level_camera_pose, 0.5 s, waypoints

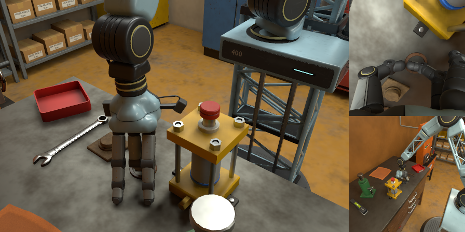R -65 494 519, 9 99 -7, -13 -6 -99, 2, tips 0 -15 157, 30 109 169, 0 10 159, -30 114 166. Base. Camera 1398, 0 58 81, 100 0 0
R484623380509599493487494401002t500500500i500500500m500500500r500500500 B500500500

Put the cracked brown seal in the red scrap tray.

R484618380510599494487495401000t500502500i500494504m500497499r500498502
